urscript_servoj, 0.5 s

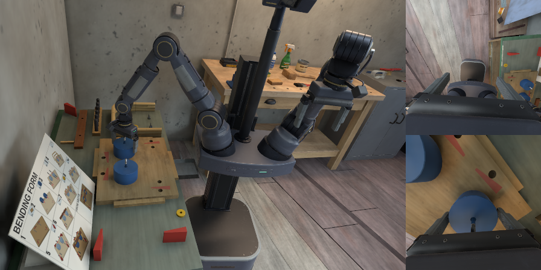R joints 107 21 12 109 -5 30 -63, 13 -576 810, -1 1 -100, -50 -87 0, 110. L joints -41 35 -3 42 -15 115 33, 445 20 1259, 0 0 -100, 0 -100 0, 110. Torso joints 497. Base. Camera 1076 -432 1601, -83 17 -54, 9 98 16
servoj([1.8654, 0.3698, 0.2017, 1.9042, -0.0786, 0.5322, -1.1050]) # right
rq_move(1) # right
servoj([-0.7126, 0.6152, -0.0527, 0.7268, -0.2678, 2.0079, 0.5781]) # left
rq_move(0) # left
set_torso([0.497])
set_base([0.000, 0.000, 0.0000])

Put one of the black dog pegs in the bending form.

servoj([1.9148, 0.1600, 0.1842, 1.8022, 0.0236, 0.8418, -1.0823]) # right
rq_move(94) # right
servoj([-0.7134, 0.6159, -0.0526, 0.7258, -0.2679, 2.0084, 0.5787]) # left
set_base([0.000, 0.000, 0.0001])
